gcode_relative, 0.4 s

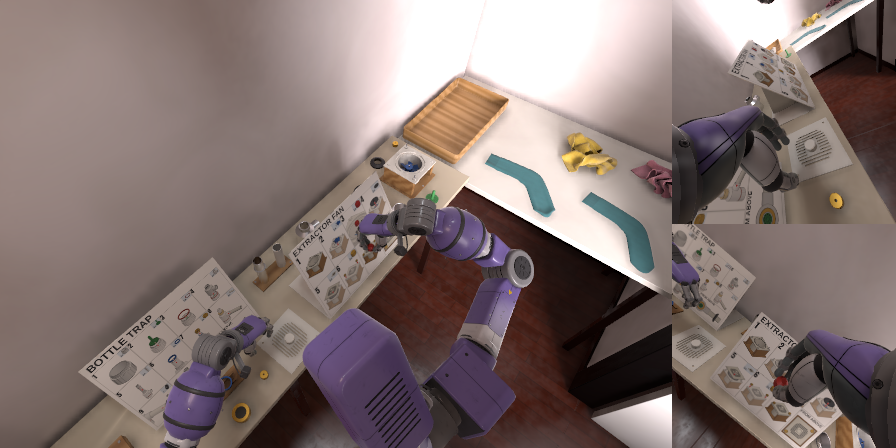R 445 -300 1184, 0 0 -100, 96 29 0, 13, tips 16 33 124, 25 59 125, 6 62 125, -10 43 56. L 490 73 1020, 0 1 -100, -36 93 1, 45, tips 15 -17 124, 24 -77 125, 6 -76 125, -10 -40 66. Base. Camera 75 121 2097, 44 -36 -82, -65 -76 -2

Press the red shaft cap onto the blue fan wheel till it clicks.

T1 G91 G1 X0.0 Y0.0 Z0.0 A0.0 B0.0 C0.0 S0.2
T2 G91 G1 X12.7 Y-64.4 Z-48.6 A-0.1 B-0.1 C-14.6 S44.7
